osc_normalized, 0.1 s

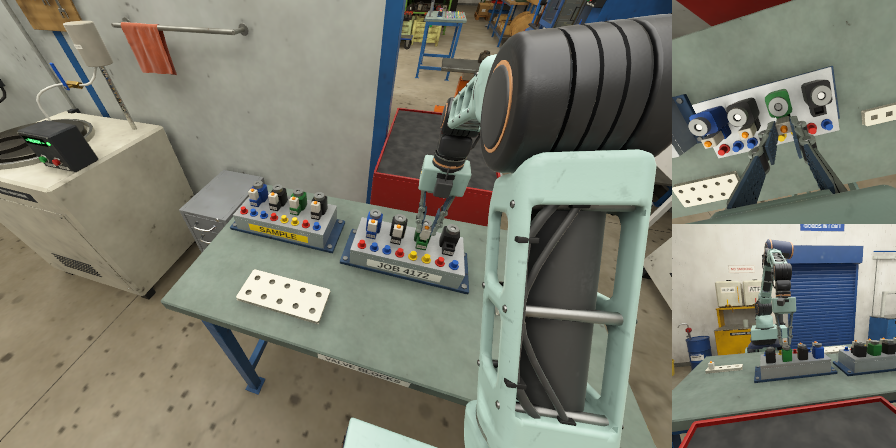R 549 76 153, -1 0 -100, 0 -100 0, 23. Base. Head 17 44. Camera -1 159 640, 69 21 -69, 29 -96 0

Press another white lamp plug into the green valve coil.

[-0.001, 0.002, -0.038, 0.000, 0.000, 0.000, 0.81, 0.000, 0.000, 0.000, 0.000, 0.000]
